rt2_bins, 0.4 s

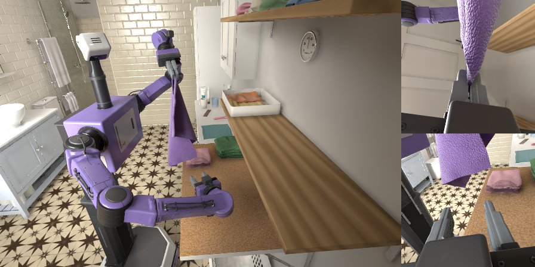R 482 -138 1064, -51 84 -19, 85 52 0, 46. L 383 9 1470, 39 -72 -57, 89 45 5, 7. Base. Camera 597 -817 1647, -12 87 -47, 99 12 -3

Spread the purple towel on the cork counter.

0 127 135 126 129 129 143 131 119 126 122 128 128 128 243 128 128 128
